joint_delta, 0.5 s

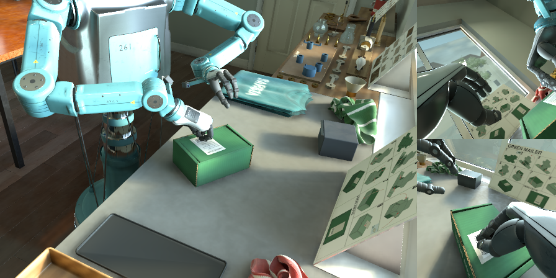R joints 66 37 -70 98 72 -47 36, 507 -39 102, -23 44 -87, 88 47 1, 0, tips 14 39 124, 22 48 125, 4 49 124. L joints 76 44 -114 127 -49 -77 108, 493 89 173, 83 -25 -50, -46 20 -87, 40, tips 15 -19 125, 21 -74 125, 4 -74 126. Torso joints 314. Base. Camera 1117 -706 688, -55 63 -55, 72 69 8

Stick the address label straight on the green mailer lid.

R501468495495459495545500t500503499i500503500m500501501 Lt500499500i500501500m500500500
